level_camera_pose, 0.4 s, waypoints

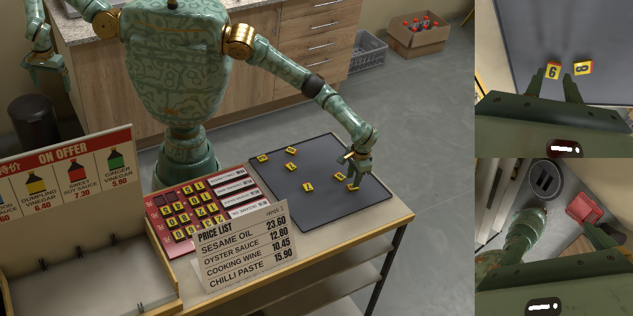R -626 1039 1479, 0 100 0, -97 0 22, 110. L 453 1285 1283, 0 100 0, -29 0 96, 38. Base. Camera 2140, 2 68 73, 100 -3 0
R343760620500600500403500522110 L613821571500600500471500596038 B500500500

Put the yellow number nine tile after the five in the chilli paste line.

L614822571500600500470500595038
